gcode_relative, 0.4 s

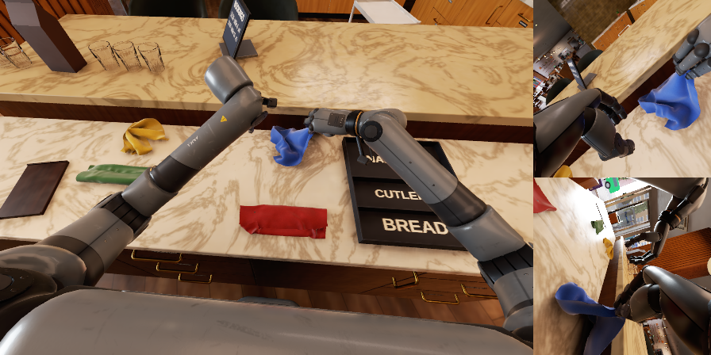R 632 -96 161, 61 23 -76, 1 95 30, 0, tips 14 40 124, 24 48 124, 6 51 126, -13 48 121. L 608 87 200, 2 0 -100, -100 9 -2, 40, tips 17 -19 123, 26 -75 125, 6 -75 125, -15 -75 121. Base. Head 5 56. Camera 122 5 631, 56 5 -83, 8 -100 0

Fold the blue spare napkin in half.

T1 G91 G1 X-2.9 Y3.7 Z42.2 A5.3 B4.0 C-7.2 S0.0
T2 G91 G1 X-17.1 Y12.3 Z-2.7 A-0.5 B-3.4 C-4.0 S39.6
